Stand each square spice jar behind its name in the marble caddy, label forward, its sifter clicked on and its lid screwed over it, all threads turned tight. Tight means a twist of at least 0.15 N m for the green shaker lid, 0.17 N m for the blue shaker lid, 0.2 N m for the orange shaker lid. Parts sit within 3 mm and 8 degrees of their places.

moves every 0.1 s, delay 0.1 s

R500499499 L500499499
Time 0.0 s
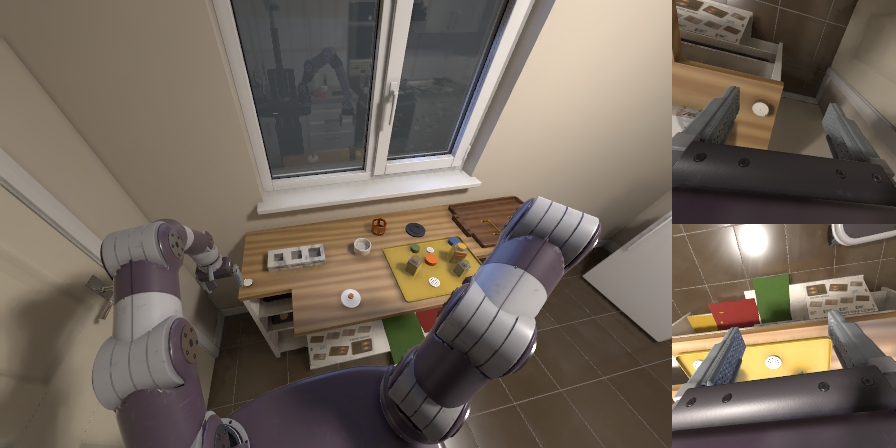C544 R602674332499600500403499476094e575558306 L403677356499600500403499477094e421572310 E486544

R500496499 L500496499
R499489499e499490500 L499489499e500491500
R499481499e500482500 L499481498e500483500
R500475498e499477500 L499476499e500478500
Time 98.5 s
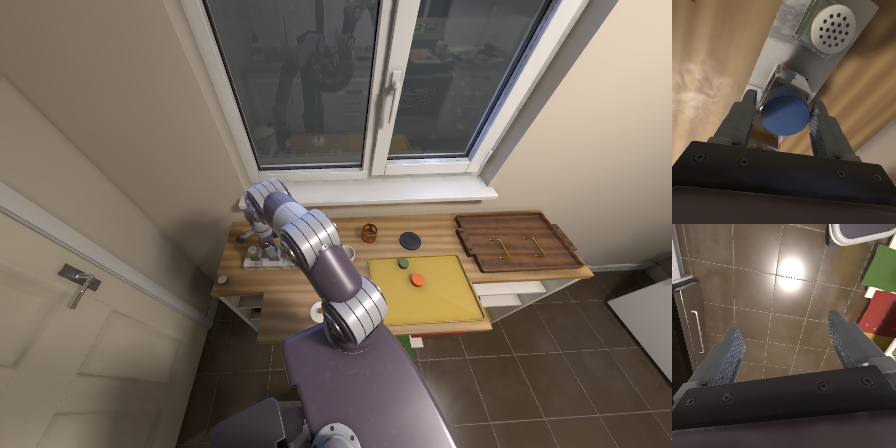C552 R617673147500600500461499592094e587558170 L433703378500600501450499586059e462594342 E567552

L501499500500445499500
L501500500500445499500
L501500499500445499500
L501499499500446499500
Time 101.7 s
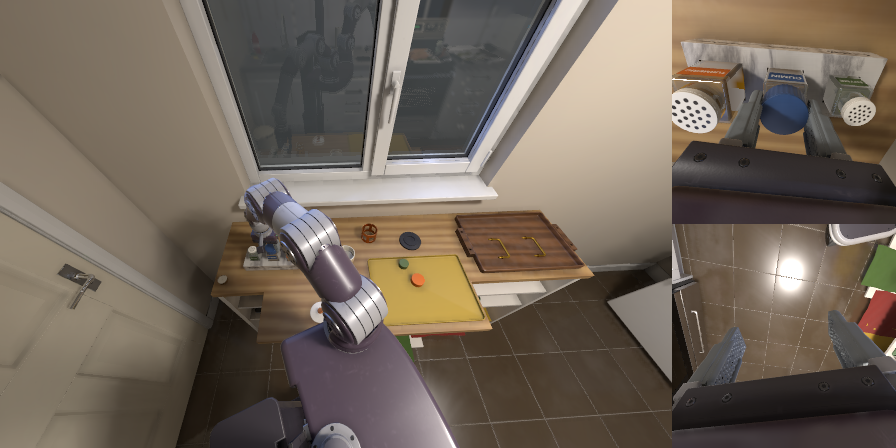C552 R617673147500600500461499592094e587558170 L433703378500600501402500519047e462594343 E567552

L500500499500555501500
L500500499500555502500
L500500500500555502500
L500500500500556501500
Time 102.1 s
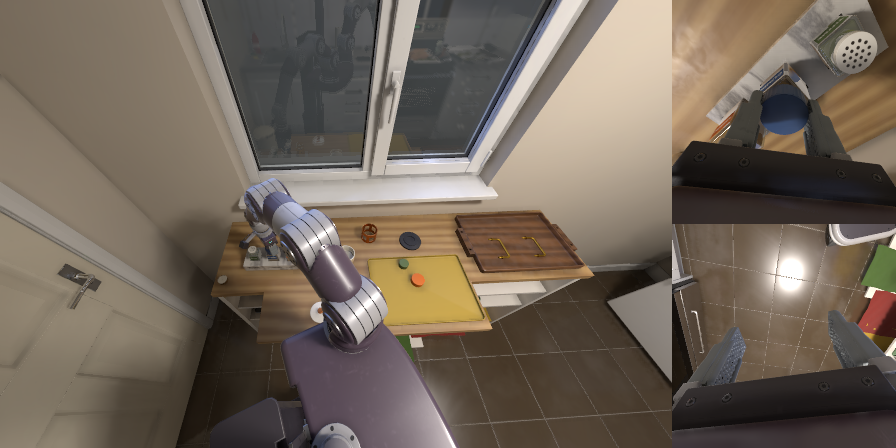C552 R617673147500600500461499592094e587558170 L433703378500600501446499584047e462594343 E567552

L500500500500555501500
L500500500500553501500
L500500499500546501500
L500499499500537501500
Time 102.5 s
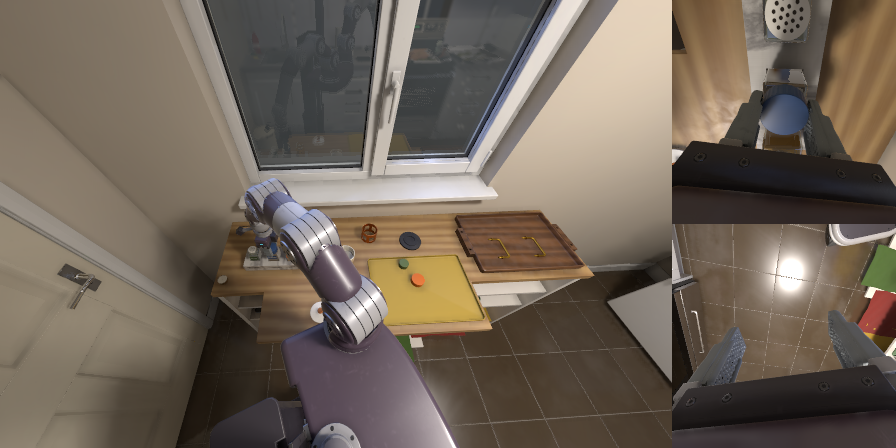C552 R617673147500600500461499592094e587558170 L433703378500600500523500597047e462594343 E567552

L501499499500522500500
L501499499500509500500
L500499499501503500492
hold
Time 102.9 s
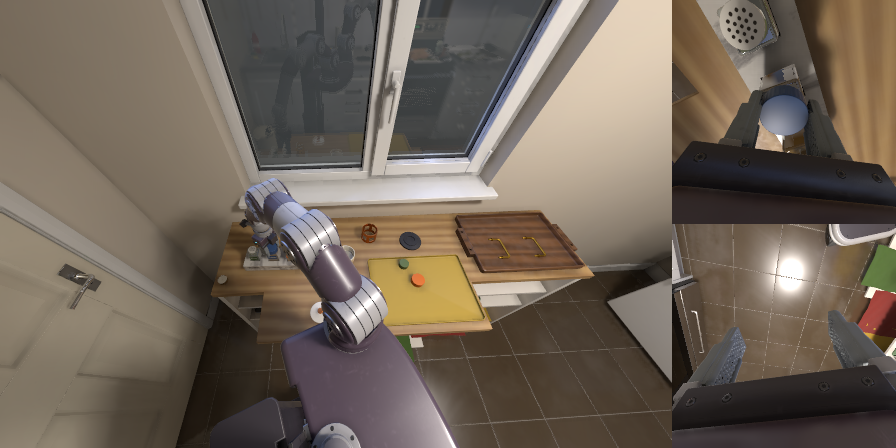C552 R617673147500600500461499592094e587558170 L433704378499600500554500584047e462594343 E567552

L501499499500501500500
hold
hold
L501499499500501500515
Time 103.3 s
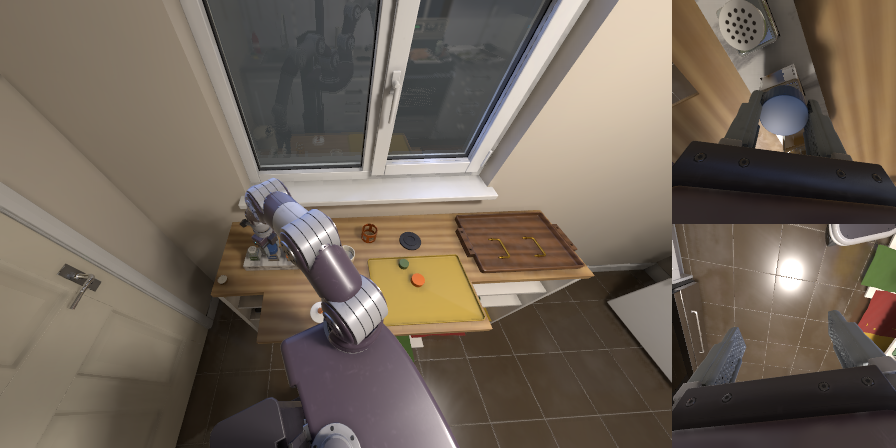C552 R617673147500600500461499592094e587558170 L433704378499600501554500584047e462594343 E567552

hold
L500499499
hold
hold
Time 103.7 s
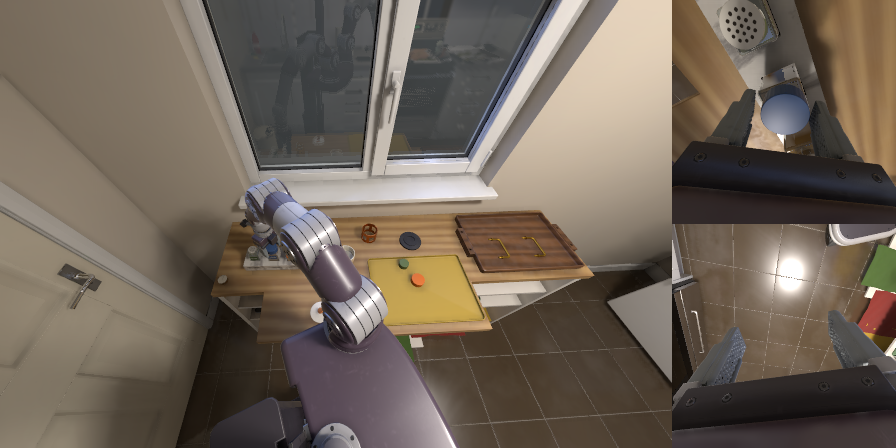C552 R617673147500600500461499592094e587558170 L433704378499600501555500584062e462594343 E567552

hold
hold
L501499500
L502499500
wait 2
L501499499
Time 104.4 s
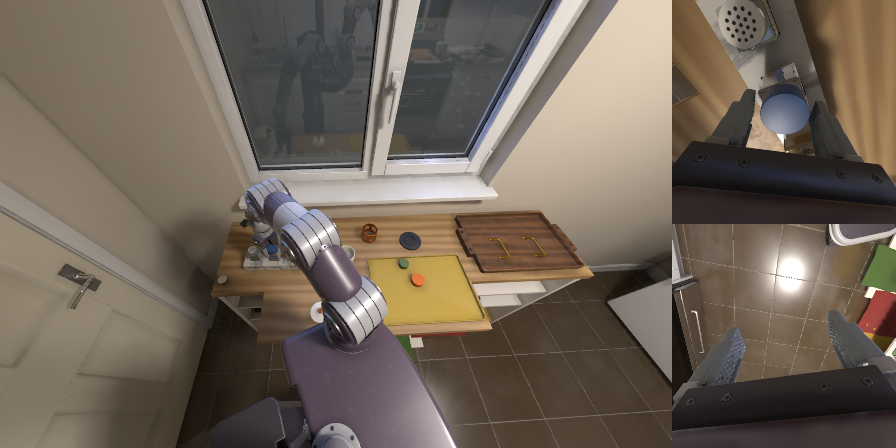C552 R617673147500600500461499592094e587558170 L433703378499600501555500584062e462594343 E567552

hold
L501497500
L501486500
L503474500500499500500
L516468499500494500500
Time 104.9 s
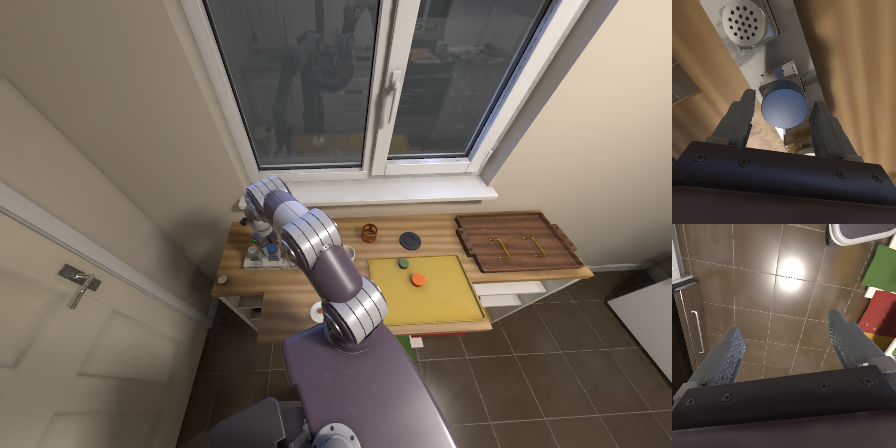C552 R617673147500600500461499592094e587558170 L433700378499600501555500584062e463592342 E567552

L531470498500488499500
L547485498500482499500
L558501498500477499500
L563509498499476499500
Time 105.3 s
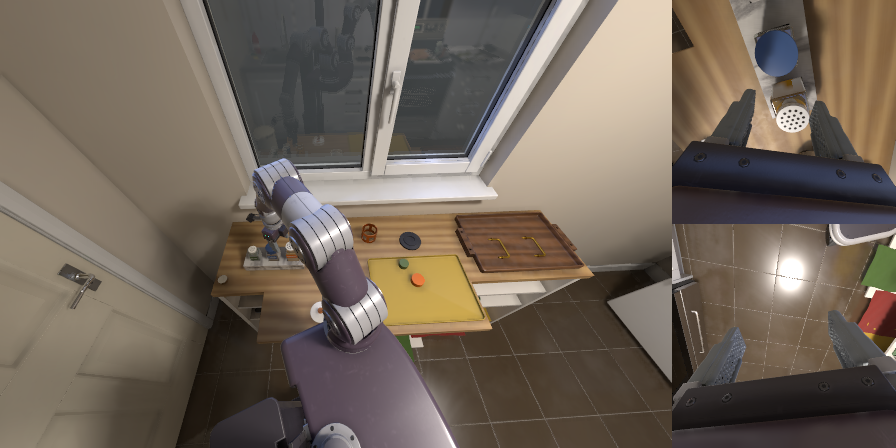C552 R617673147500600500461499592094e587558170 L448691377499600501537499593062e470580342 E567552

L564511498499475499500
L563511498500475499500
L563511497500475499500
L563511496500475499500
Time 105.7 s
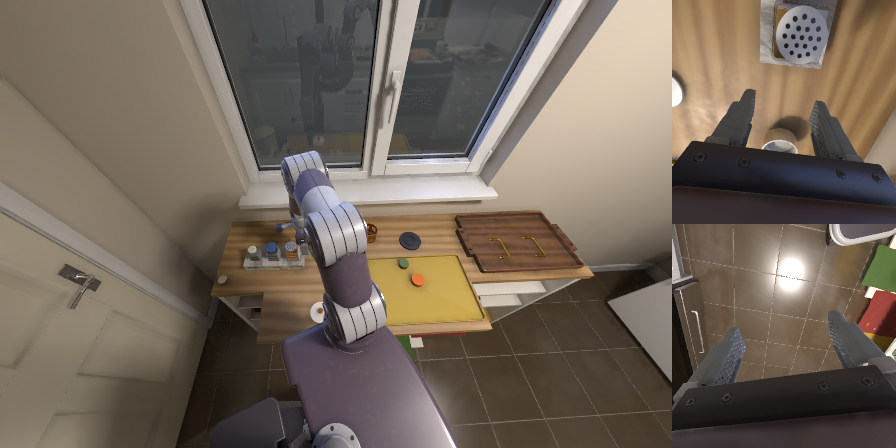C552 R617673147500600500461500592094e586558170 L474696376499600501501499600062e484577345 E567552

L563511497500475499500
L563511497500476499500
L563511497500476498500
L564511497500475498500
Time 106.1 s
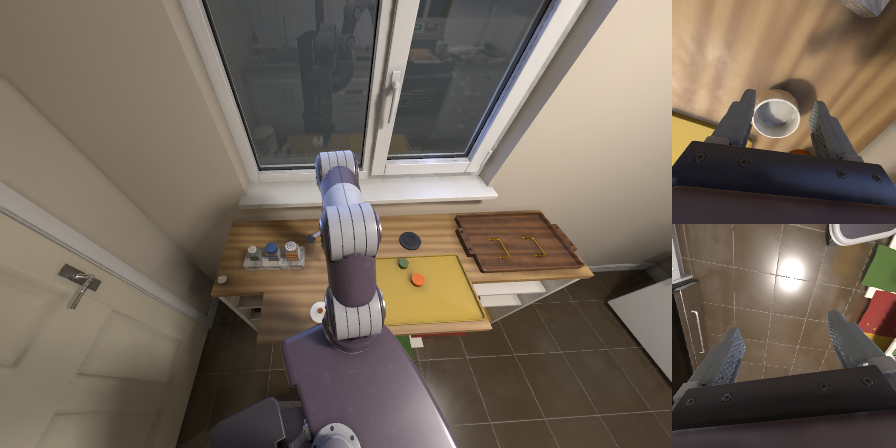C552 R617673147500600500461499592094e586558170 L500700375498600501466499594062e501578349 E567552

Re501500500 L563511497500475499500e544511499
L563511498500475499500
L564511498500475498500
L564511497500475498500
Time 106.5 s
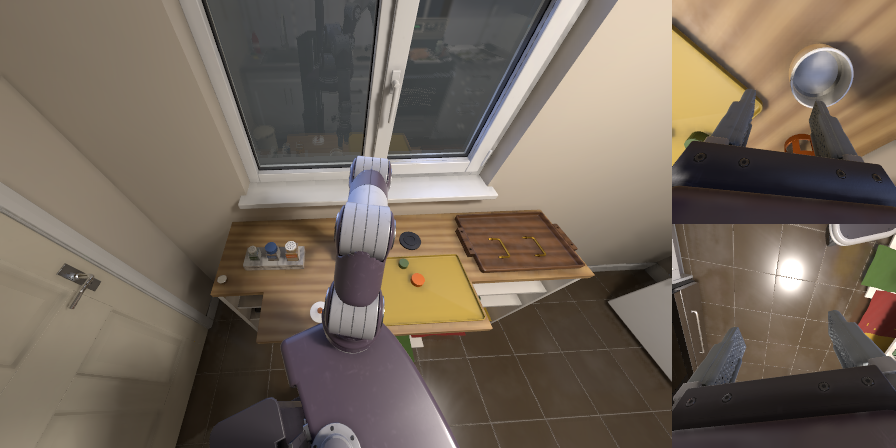C552 R617672147499600500461499592094e586557170 L526705374498600501434498575062e519582349 E567552

L563511497500476498500
L563511497500476498500
L562511497500475498500
L562511497500475499500
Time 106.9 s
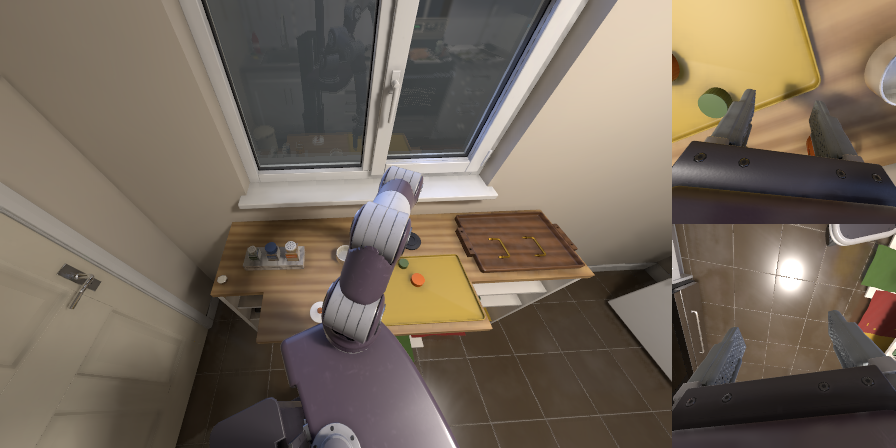C552 R617672147499600500461499592094e586557170 L553709373499600500412499548062e537588347 E567552

L558510498500477499500
L544511498501483498500
L529512498501489498500
L514507499
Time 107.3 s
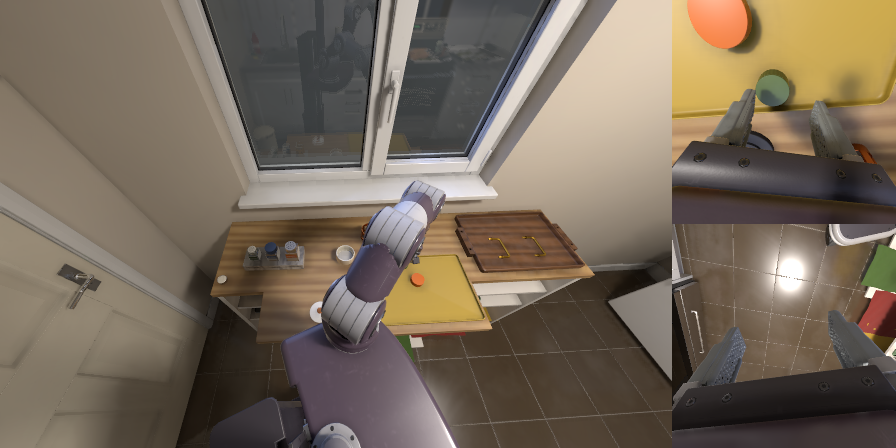C552 R617673147499600500461499592094e586557170 L573714372498600501402498520062e551597344 E567552

L504502500500498499500
hold
hold
hold
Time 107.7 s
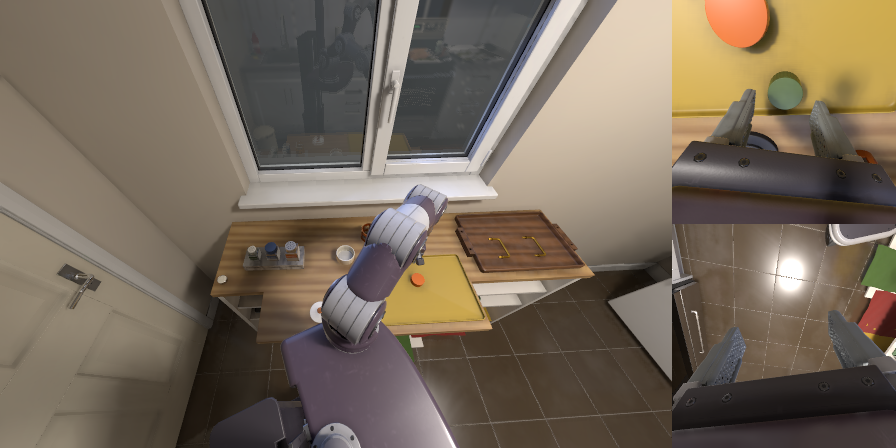C552 R617672147499600500461499592094e586557170 L576716372499600501401499517062e553599343 E567552

hold
L498500500
hold
hold
hold
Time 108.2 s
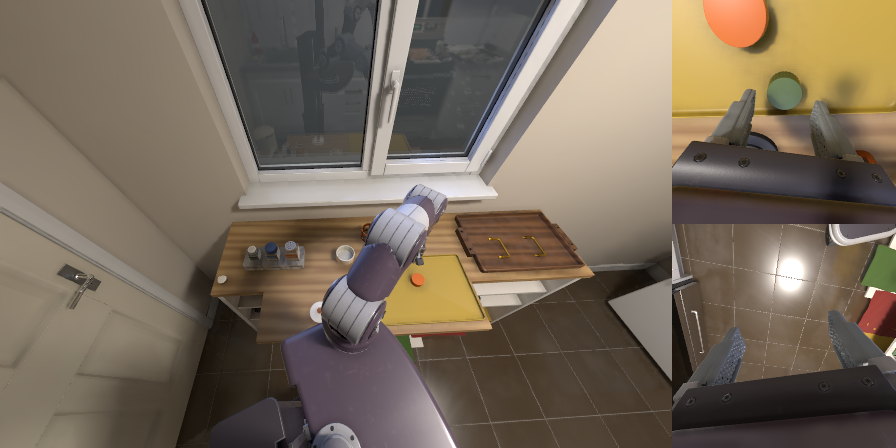C552 R617673147499600500461499592094e586557170 L576716372499600501401499517062e553599343 E567552

L498508498
L498517496
L498521497
L499519499
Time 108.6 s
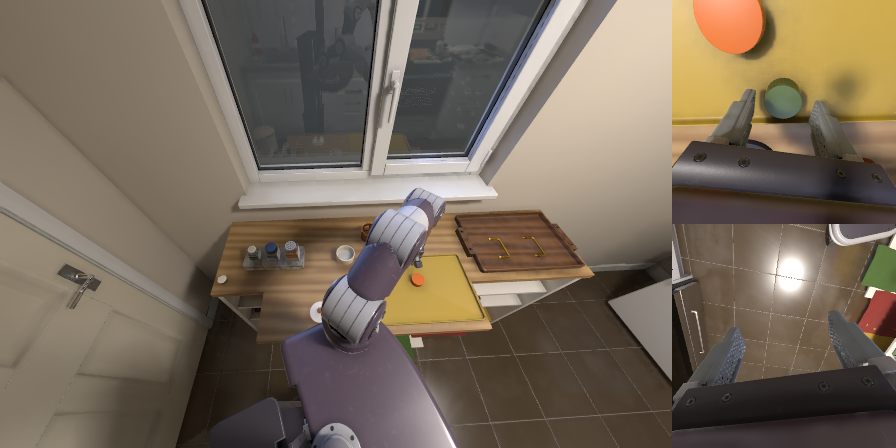C552 R617673147499600501461499592094e586557170 L575721371499600501401499517062e553602344 E567552

L499511500
L499503500
hold
L499499499500500500472
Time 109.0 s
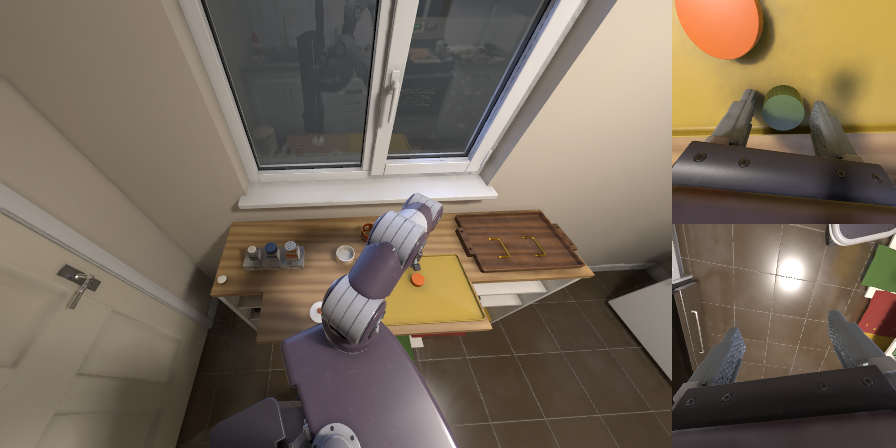C552 R617673147499600500461499592094e586557170 L575725371499600501401499517062e554607344 E567552

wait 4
L499499500500500500493
hold
hold
L496487500500499499500
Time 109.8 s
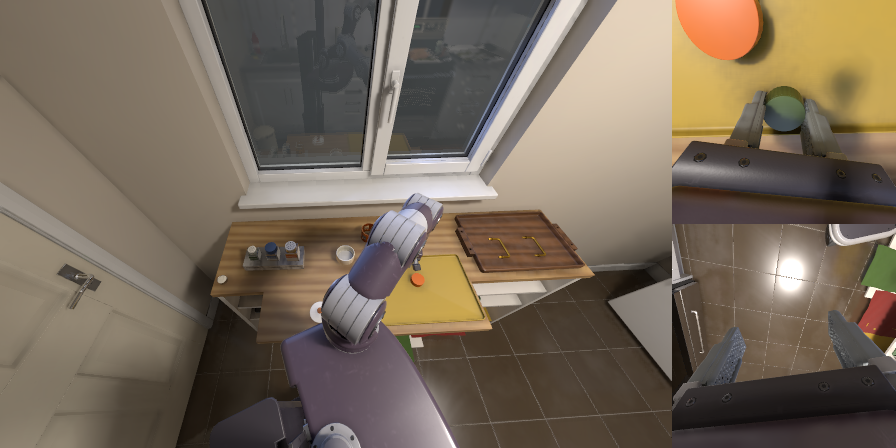C552 R617673147499600500461499592094e586557170 L575725371499600501401499517041e554607344 E567552

L490474500500495499500
L472470501500486500500
L454475501499476501500
L442480502499470500500
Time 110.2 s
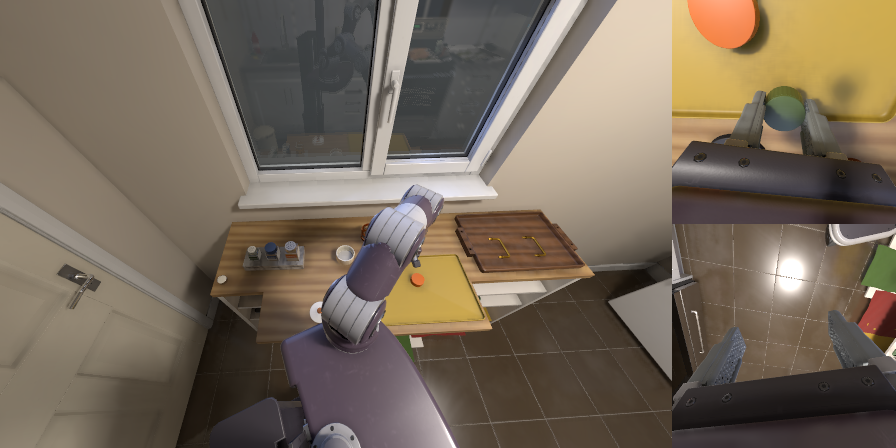C552 R617673147499600500461499592094e586557170 L570717371500600501400500508041e550598344 E567552

L437484502500467500500
L436486502500466501500
L436486501500467501500
L436485501500467501500
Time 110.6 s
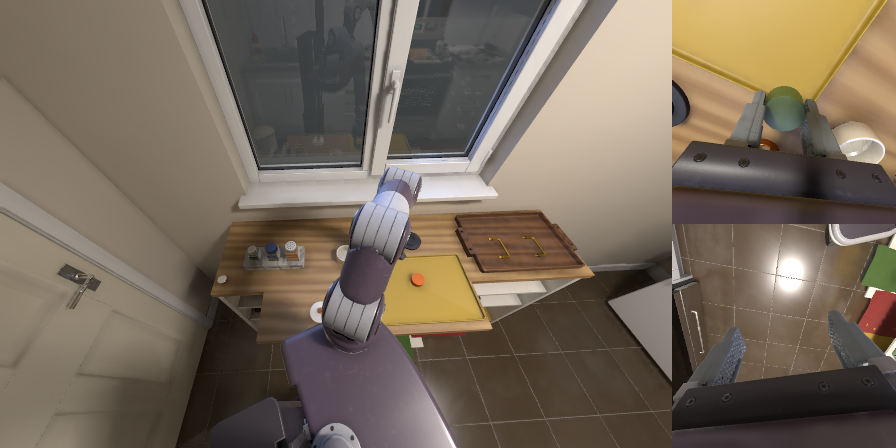C552 R617672147499600501461499592094e586557170 L546710372501600501407501463041e535588348 E567552

L436485501500466501500
L436485501499466501500
L436486501499466500500
L435486502500466501500
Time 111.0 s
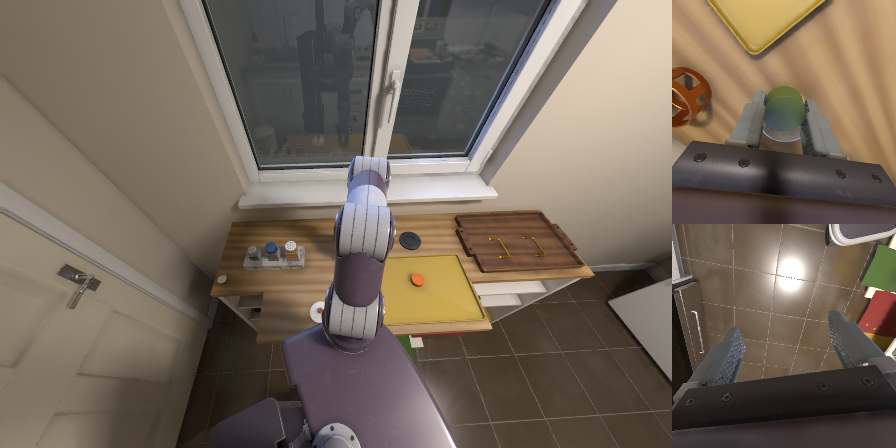C552 R617672147499600501461499592094e586557170 L520703373500600501435501424041e516581349 E567552

L435486502500466501500
L436485501500467501500
L437485502500467501500
L436485502500467501500
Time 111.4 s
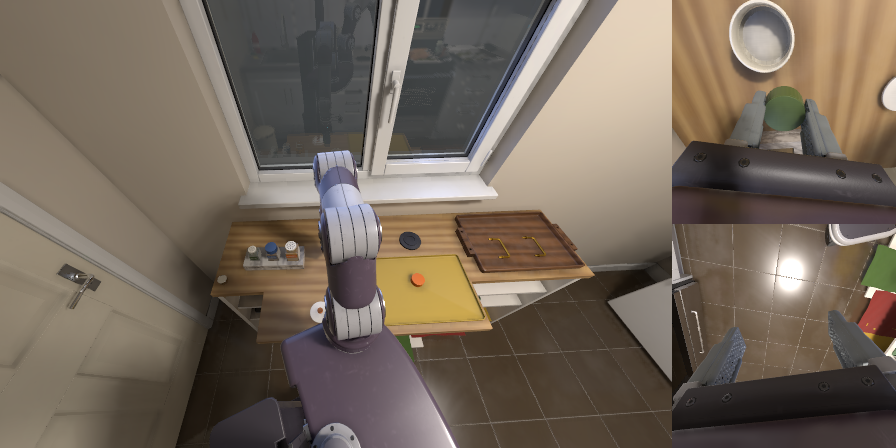C552 R617672147499600501461499592094e587557170 L493698374501600501479501402041e498577347 E567552

L436486502500466500500
L436486501499466500500
L437486501499467501500
L436485501500466501500
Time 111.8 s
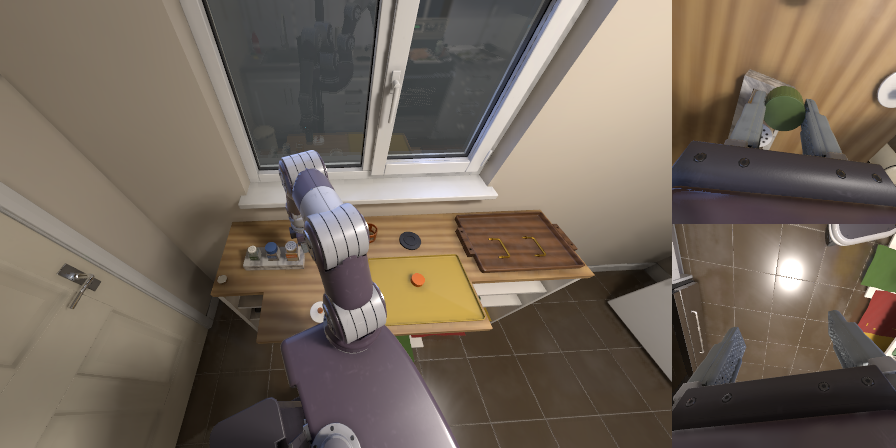C552 R617672147500600501461499592094e587557170 L467692375501600501527501404041e482575343 E567552

L437485502500466501500
L436485502500466501500
L437486502500467501500
L437487501500467501500
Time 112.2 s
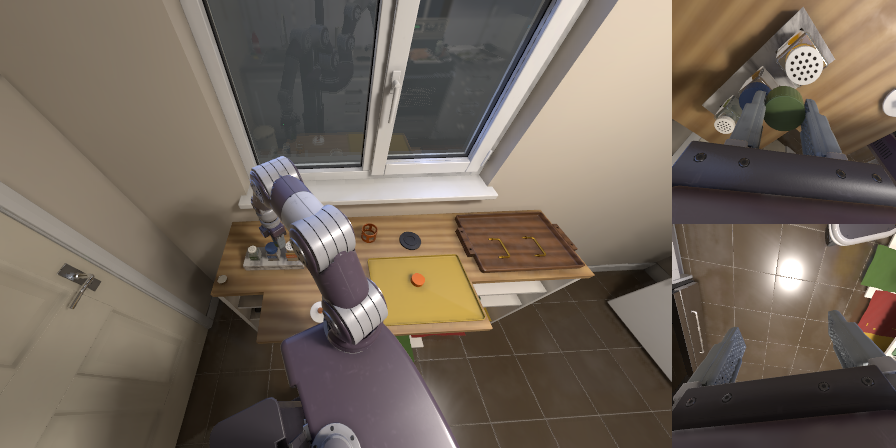C552 R617672147500600501461499592094e587557170 L441686376500600501570500428041e469577339 E567552

L440491501500468500500
L451505501500474500500
L465520501500482501500
L481527501500490502500
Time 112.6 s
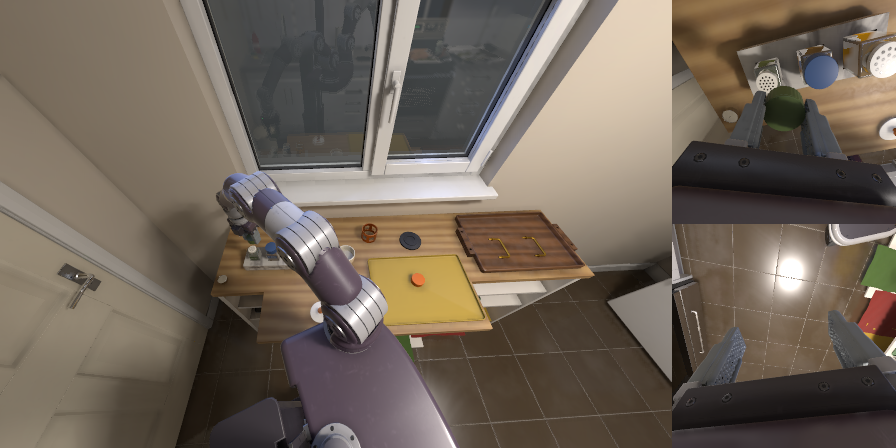C552 R617672147500600501461499592094e587557170 L417683377501600500594499465041e457587337 E567552

L493525501
L499515500501499501500
hold
hold
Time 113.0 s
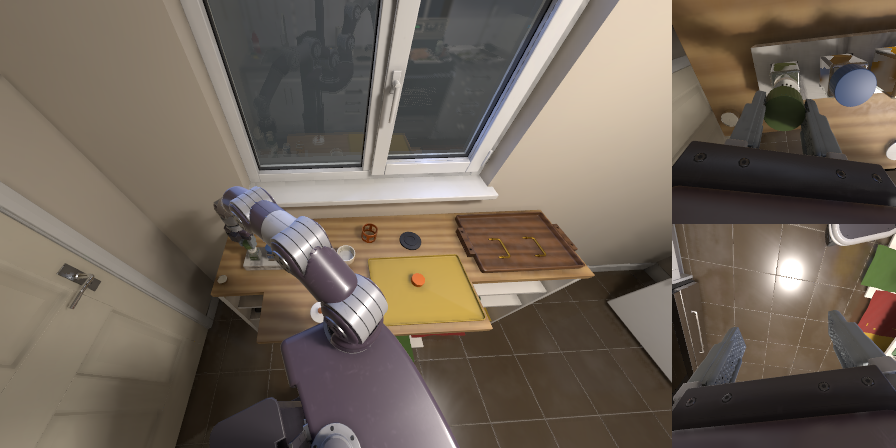C552 R617672147500600500461499592094e587557170 L412693377500600501596500473041e454597338 E567552

hold
hold
hold
L502499500
hold
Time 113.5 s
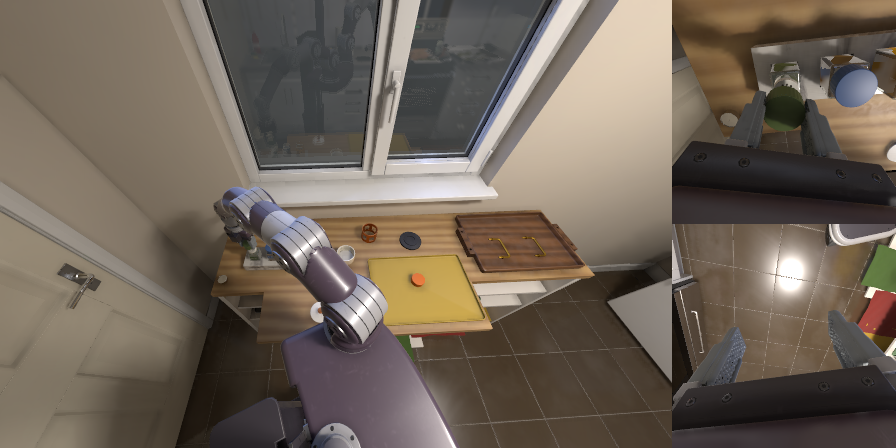C552 R617672147500600500461499592094e587557170 L412693377500600501596501474041e453597338 E567552

L502499500
hold
hold
hold
L501507500
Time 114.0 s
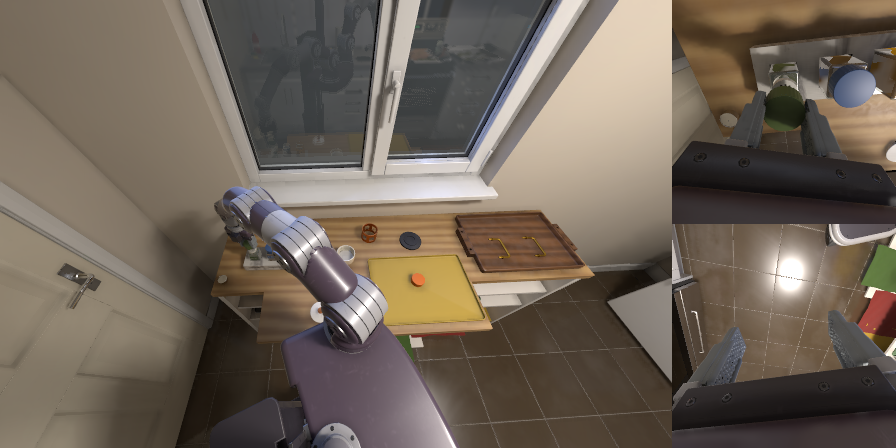C552 R617672147500600500461499592094e587557170 L412693377500600501596501474041e454596338 E567552

L502515501500497500500
L502515501500485500500
L501511500500472500500
L501508500500461500500
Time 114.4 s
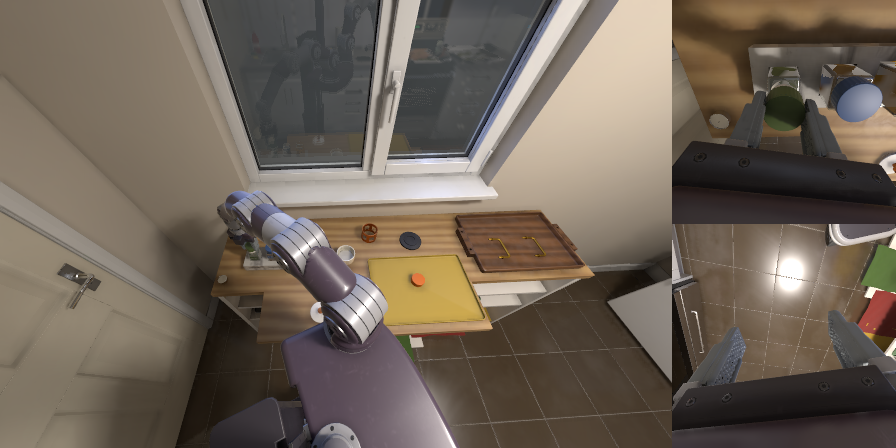C552 R617672147500600500461499592094e587557170 L412699377500600501599500488041e453600339 E567552

L502508499500456500500
L502506500500462500500
L501505500500472500500
L501505500500485500500
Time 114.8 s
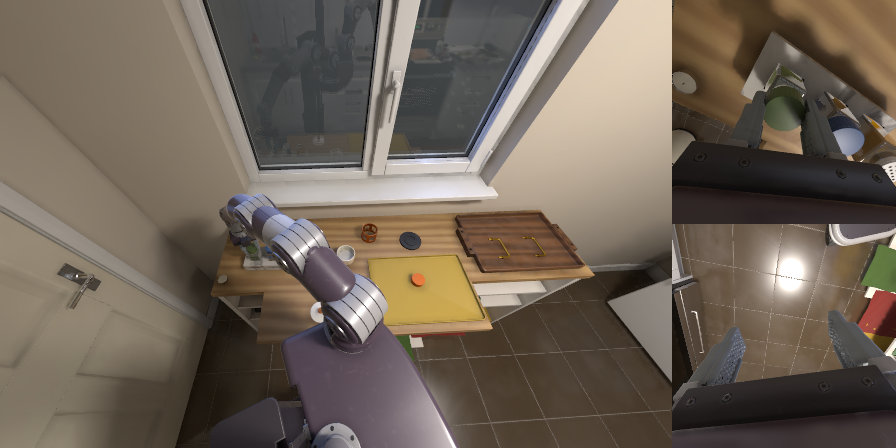C552 R617672147500600501461499592094e587557170 L413702378500600501590500543041e453603339 E567552

L501506500
L501504500
hold
hold
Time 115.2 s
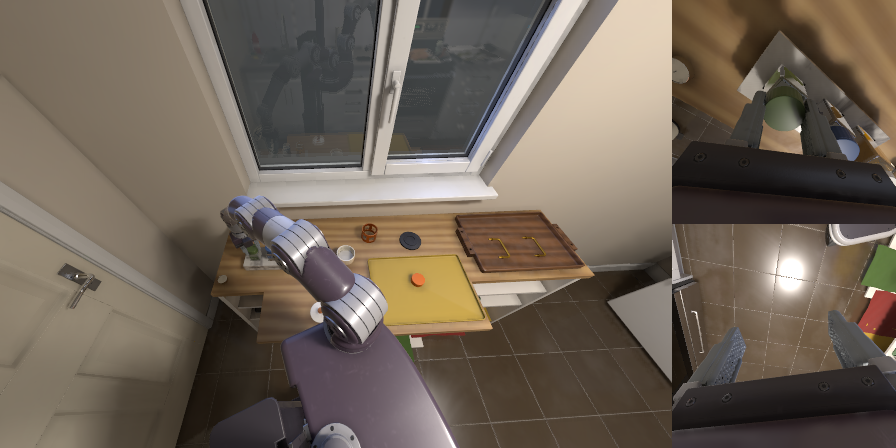C552 R617672147500600501461499592094e587557170 L412704378500600500586500551041e453605340 E567552

hold
L500502499500517500500
L500502499500535501500
L500502499500548501500
L500502500500555501500
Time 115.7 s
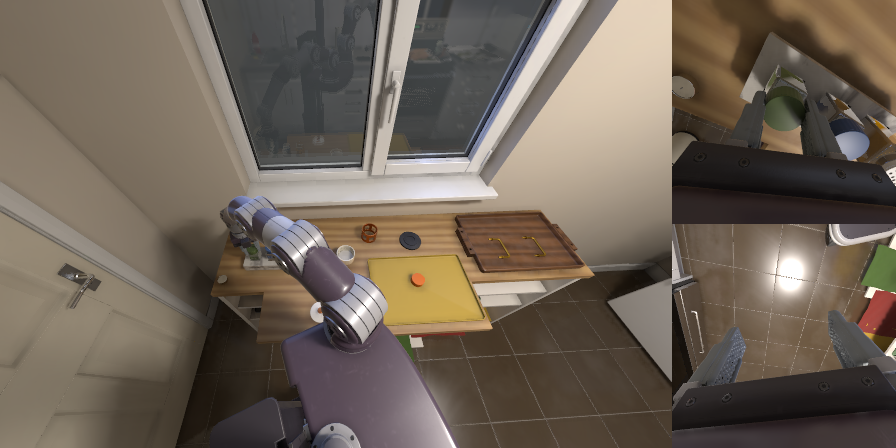C552 R617672147500600501461499592094e587557170 L412704378500600501596500529041e453605339 E567552

L500502500500559501500
L500502500500559501500
L500502500500559501500
L500502500500560501500
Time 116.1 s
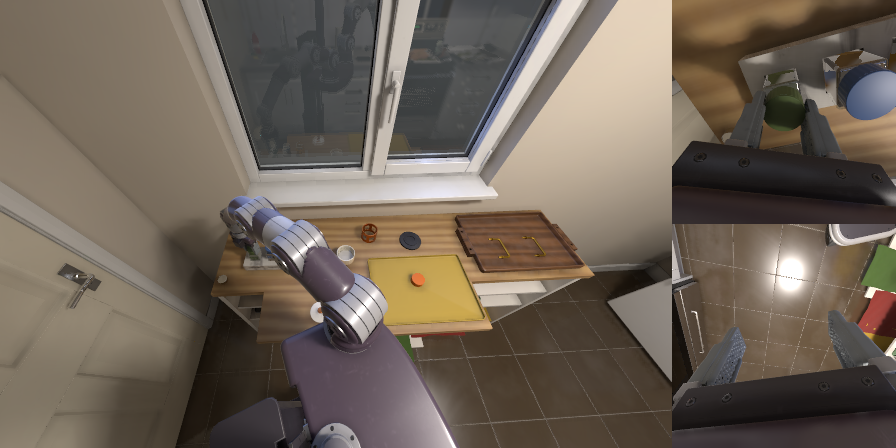C552 R617672147500600501461499592094e587557170 L412704378500600500587500450041e453605340 E567552

L500502500501559501500
L500502501501559501500
L500502501500560501500
L500502501500559502500
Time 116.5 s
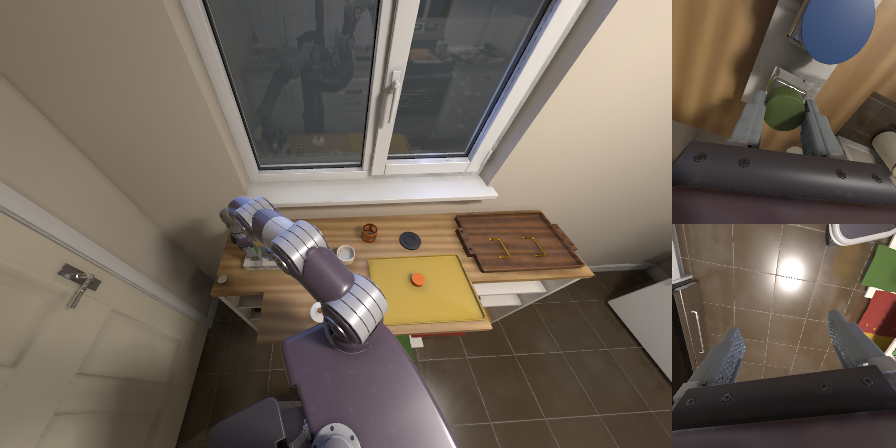C552 R617672147500600501461499592094e587557170 L412704378500600501519501402041e452606340 E567552

L501502501501559501500
L501502501500559501500
L501502501500559501500
L501502501500559501500
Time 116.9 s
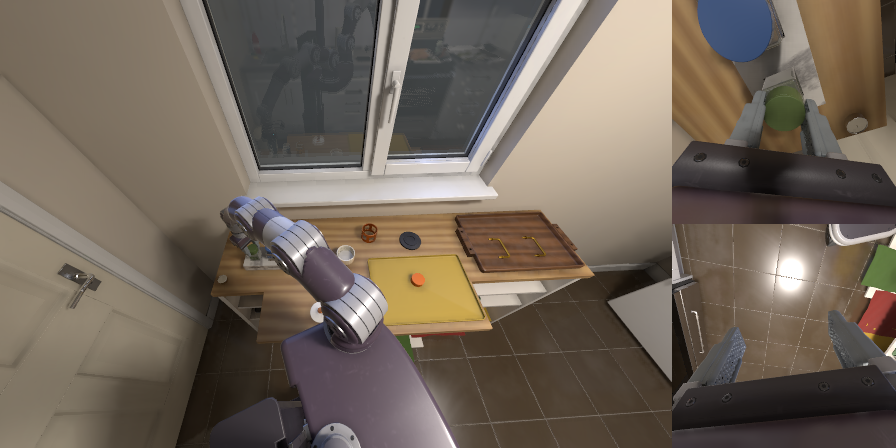C552 R617672147500600501461499592094e587557170 L412704378499600500438500421041e453606340 E567552

L501502500500560501500
L502502500500560501500
L502502500500560501500
L502502500500559501500
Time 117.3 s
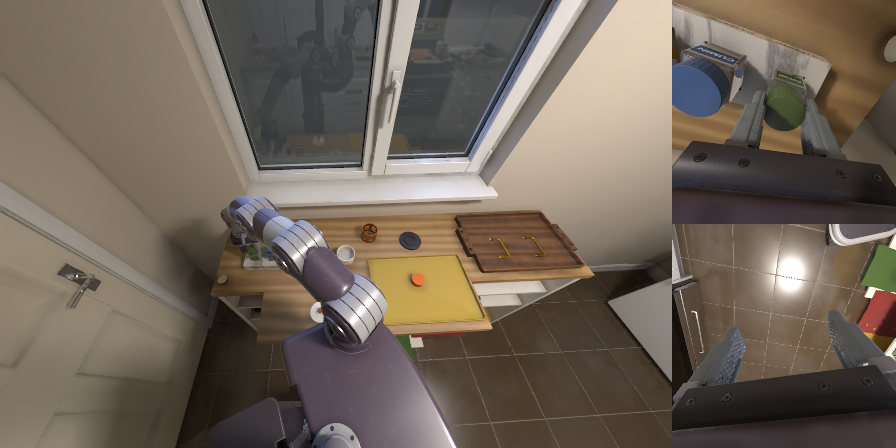C552 R617672147500600501461499592094e587557170 L412704378499600501400499495041e453606340 E567552

L501502499500559501500
L501502499500560501500
L501502499500559501500
L501502499500559501500
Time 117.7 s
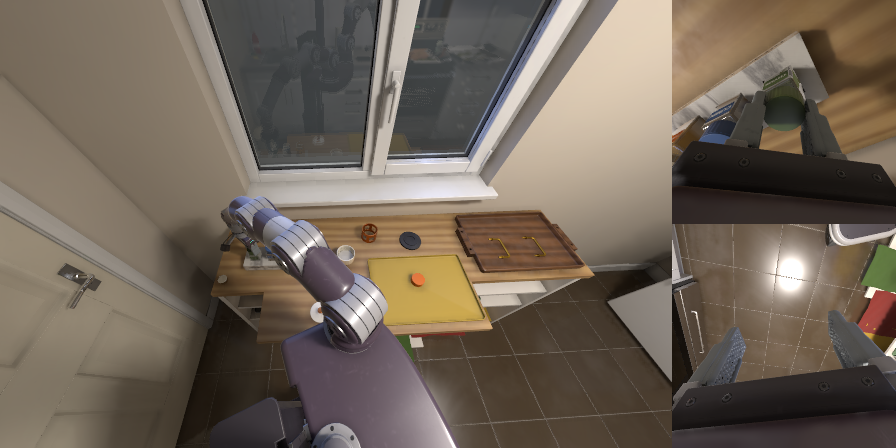C552 R617672147500600501461499592094e587557170 L413704378500600501439499579041e453606340 E567552

L501502499500559501500
L501502499500558501500
L501502499501550501500
L501502499501540501500
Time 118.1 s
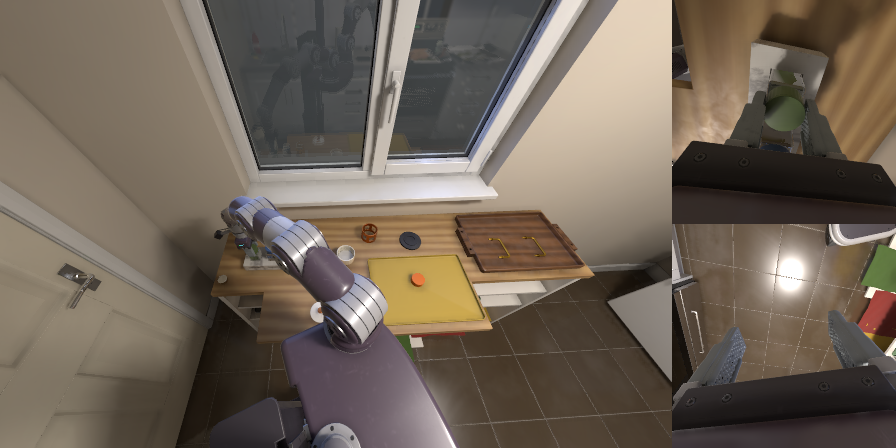C552 R617672147500600501461499592094e587557170 L413704378500600500517500598041e453606340 E567552

L501502499500523501500
L501502500500509501500
hold
hold
